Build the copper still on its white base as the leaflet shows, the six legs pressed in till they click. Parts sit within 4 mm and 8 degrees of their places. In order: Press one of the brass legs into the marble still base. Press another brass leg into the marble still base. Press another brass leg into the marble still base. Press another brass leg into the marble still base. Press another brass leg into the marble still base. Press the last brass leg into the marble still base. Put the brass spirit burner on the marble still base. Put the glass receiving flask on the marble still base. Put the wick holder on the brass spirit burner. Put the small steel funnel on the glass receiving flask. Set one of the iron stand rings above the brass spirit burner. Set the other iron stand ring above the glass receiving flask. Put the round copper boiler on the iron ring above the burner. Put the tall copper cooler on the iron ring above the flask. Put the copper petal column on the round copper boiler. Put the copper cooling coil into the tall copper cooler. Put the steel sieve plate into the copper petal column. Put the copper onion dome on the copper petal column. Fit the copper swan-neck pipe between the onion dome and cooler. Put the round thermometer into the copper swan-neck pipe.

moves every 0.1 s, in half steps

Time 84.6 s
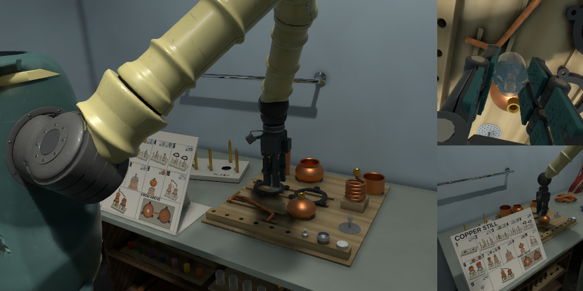C520 R533625521500600499550500586033e535479439

R431494578501496501500e473504568
R431494581501496501500e475508566
R433494580500494500500e471508568
R434494581500494500500
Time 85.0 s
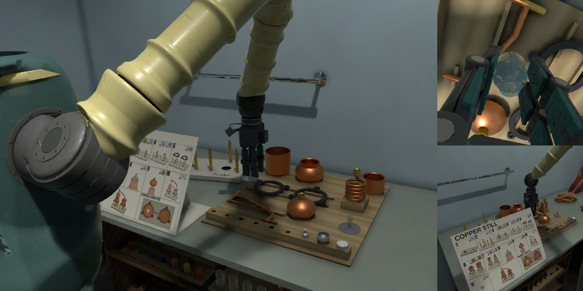C520 R520624537500600499548501588033e529480454

R437494584501496501500
R440494586501494501500
R443496586501494501500
R446494589501494499500e469524564
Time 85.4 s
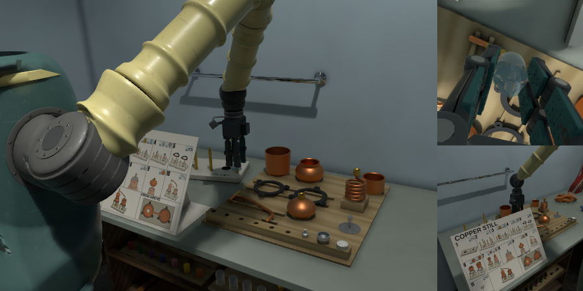C520 R505623558500600499543501590033e521483469

R449494592501494499500e470528562
R455494594501494501500e469530561
R462496595501492501500e469534561
R469498599501492499500e472542561
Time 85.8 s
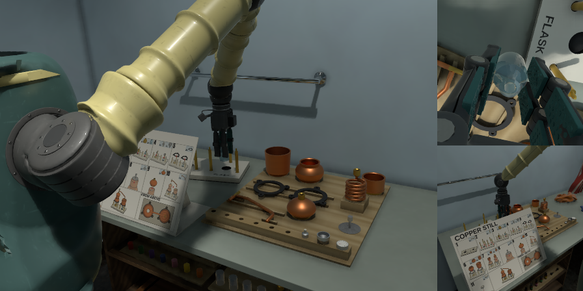C520 R495622579500600499538501592033e514490484

R478502602501492499500e474550561
R490524594503492500500
R504548585503492500500
R513566574503494500500
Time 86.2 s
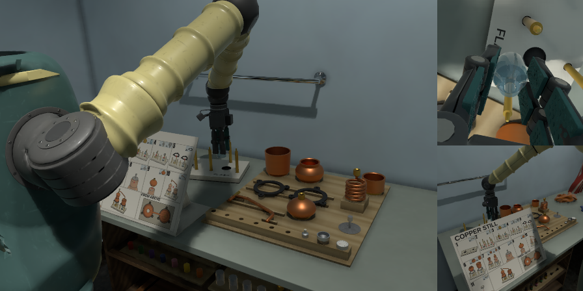C520 R494629599500600499533501594033e509504497

R517574562501494499500
R516566539501496499500
R512552522
R508526510
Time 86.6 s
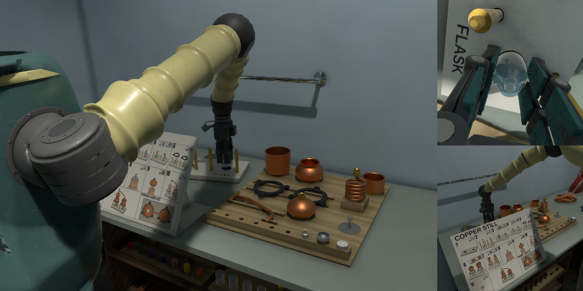C520 R497641607500600499531501595033e507519506

hold
R500500497
hold
hold
hold
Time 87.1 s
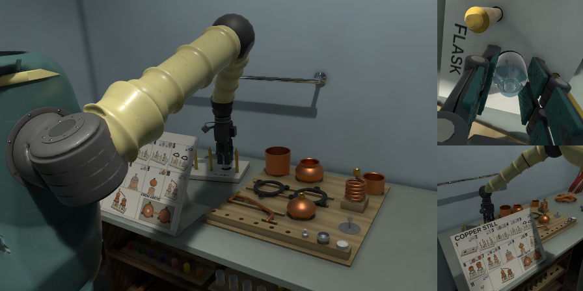C520 R497642607500600500531500595033e507520506

hold
R501500499
hold
hold
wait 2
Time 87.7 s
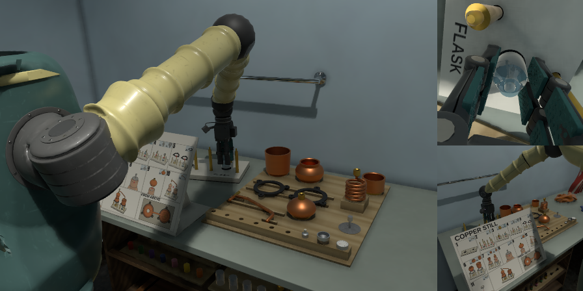C520 R497642607500600500531500595033e507520506

R499502499500498500500
R500504497
R501506499501500501500
R500508500
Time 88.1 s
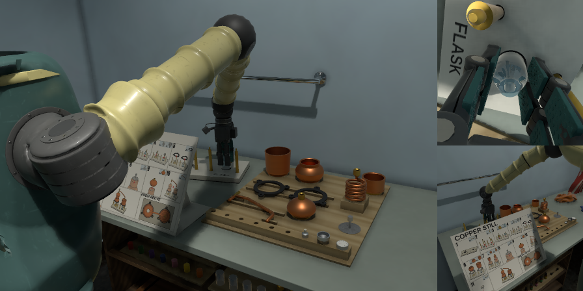C520 R497643606500600500530500595033e508520506

R500508500
R500508500
R500508500
R500508500
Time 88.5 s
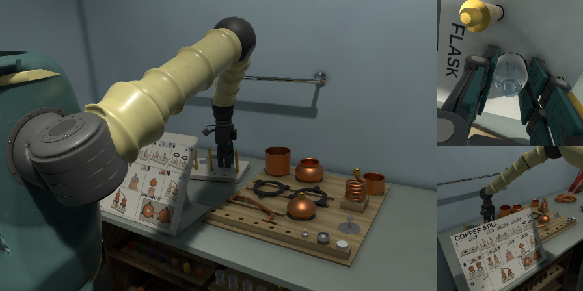C520 R497645606500600500530500595033e508522506

R500508500
R499508499
hold
hold
R500500500
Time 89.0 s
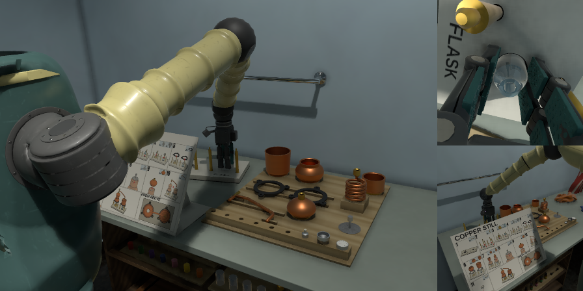C520 R497646606500600500530500595033e508522506

hold
hold
hold
R500500500500500500513
hold
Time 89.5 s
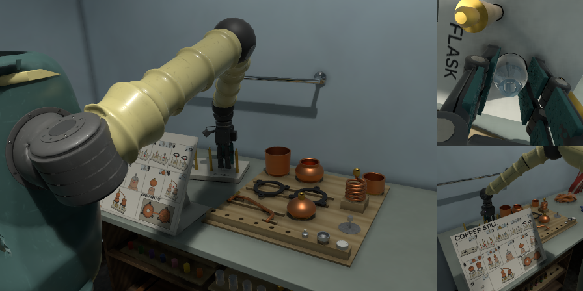C520 R497646606500600500530500595033e508522506

hold
hold
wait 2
R499478499
R499452499500500500490
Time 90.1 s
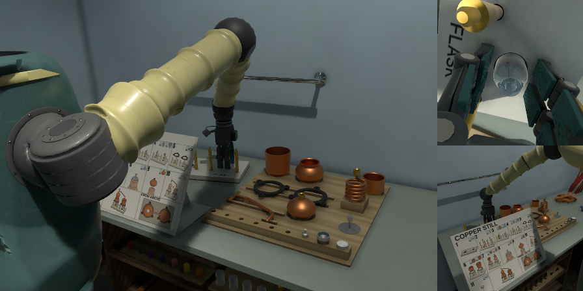C520 R497645606500600500530500595046e508521506

R499426499
R500414494
R506408484
R514416467500502500500e518438457
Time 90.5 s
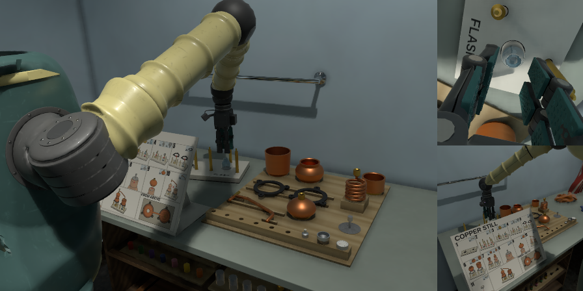C520 R498627605500600500530500595036e508509501

R524440441500504500500e531442445
R533470419499506501500
R538490405499506501500
R541500399497506500500
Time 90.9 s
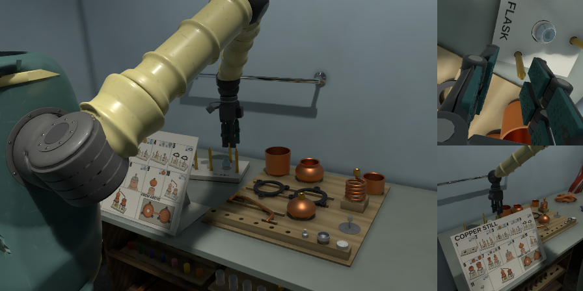C520 R503619591500600501533499594036e516496487

R541506396497506500500
R539512398499506501500e541470432
R541514396499506501500e541472429
R542514398497506500500e535474432
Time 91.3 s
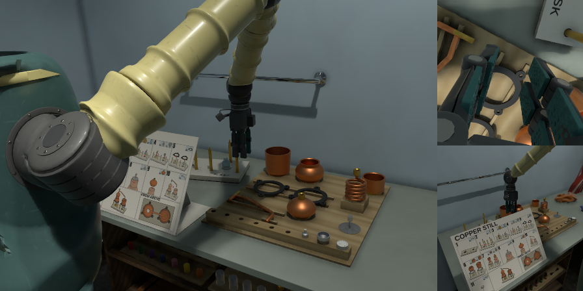C520 R512621569500600500537500593036e524488472

R541512396499506499500e532476432
R538514399500506500500
R539514398499506501500
R542514398497506500500
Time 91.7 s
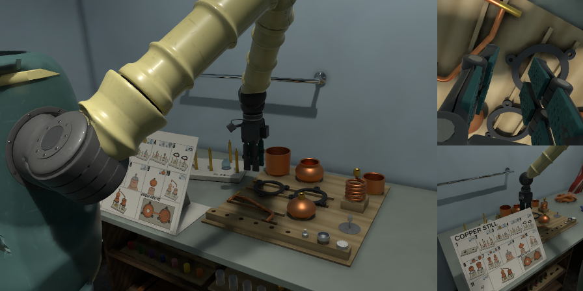C520 R521624546500600501542499591036e531483456

R542514398499506499500
R538512399499506499500
R539512398497506500500e525490425
R541514399499506501500e525496425
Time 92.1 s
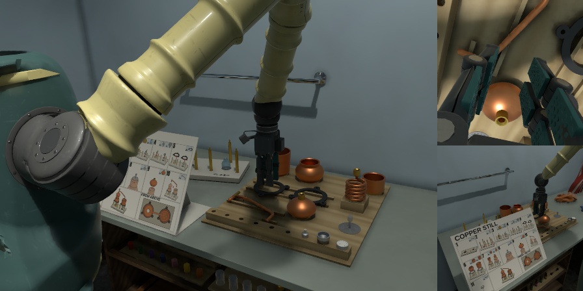C520 R532627521500600500546500589036e535480441

R539514398499506501500e521494424
R538512399499506499500e516492426
R538512399499506499500
R541514399499506499500
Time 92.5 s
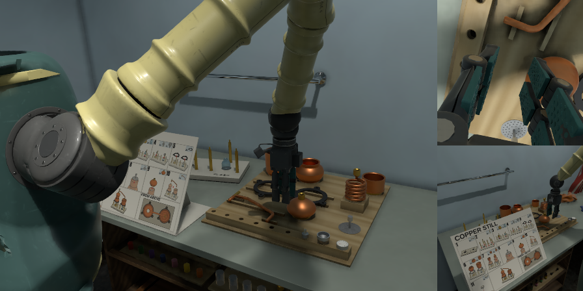C520 R540630499500600501550500586036e540478423

R541520399499506499500
R537524406497506500500e513506436
R527530429497506500500e514514458
R518532454
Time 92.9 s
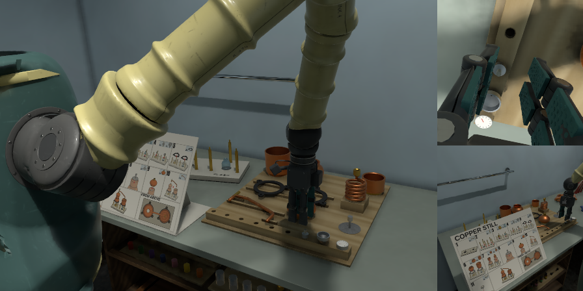C520 R549635479499600500554500584036e543480409

R509520478
hold
hold
hold
